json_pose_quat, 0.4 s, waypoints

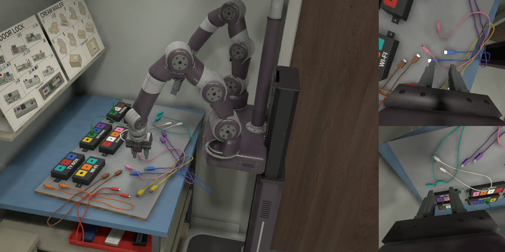R 343 -251 207, 27 -1 -96, 8 100 1, 36. L 378 202 128, 4 -36 -93, -99 -11 1, 36. Base. Camera -19 1512 1074, 14 -85 -51, -98 -19 6
{"right": {"position": [0.343, -0.251, 0.207], "rotation": [0.135, 0.043, 0.990, 0.000], "gripper": 0.036}, "left": {"position": [0.378, 0.202, 0.128], "rotation": [0.124, 0.734, -0.654, 0.134], "gripper": 0.036}, "base": [0.000, 0.000, 0.000]}

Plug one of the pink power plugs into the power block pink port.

{"right": {"position": [0.334, -0.260, 0.207], "rotation": [0.127, 0.042, 0.991, -0.004]}, "left": {"position": [0.390, 0.192, 0.116], "rotation": [0.130, 0.809, -0.540, 0.195]}}
